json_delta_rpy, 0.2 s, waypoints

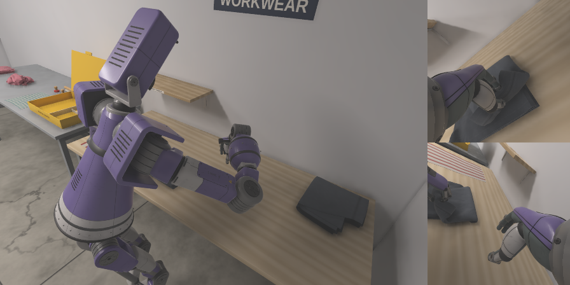R 477 -72 1001, 0 0 -100, 44 90 0, 60, tips 15 9 124, 21 84 126, 4 84 125, -13 85 122. L 286 135 848, 4 1 -100, -98 -22 -4, 15, tips 15 -33 124, 22 -62 127, 4 -64 126, -14 -66 124. Base. Camera -180 -687 1639, 58 62 -53, 76 -65 7

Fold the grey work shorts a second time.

{"right": {"position": {"x": 0.0, "y": 0.1, "z": 0.1}, "rotation": {"roll": 0.2, "pitch": 0.2, "yaw": 0.3}, "thumb": {"thumb_x": 0.2, "thumb_y": 0.1, "thumb_z": 0.0}, "index": {"index_x": 0.0, "index_y": 0.2, "index_z": 0.0}, "middle": {"middle_x": 0.0, "middle_y": 0.2, "middle_z": 0.0}, "ring": {"ring_x": 0.0, "ring_y": 0.2, "ring_z": 0.0}}, "left": {"position": {"x": -4.6, "y": -1.7, "z": 0.1}, "rotation": {"roll": -0.3, "pitch": 2.1, "yaw": 0.0}, "grip": 0.67, "thumb": {"thumb_x": -0.2, "thumb_y": 25.7, "thumb_z": 0.7}, "index": {"index_x": -1.1, "index_y": -24.1, "index_z": -2.0}, "middle": {"middle_x": 0.1, "middle_y": -21.4, "middle_z": -1.3}, "ring": {"ring_x": 1.2, "ring_y": -18.8, "ring_z": -1.2}}, "base": {"forward": -0.6, "left": 0.3, "turn_left": 0.0}}
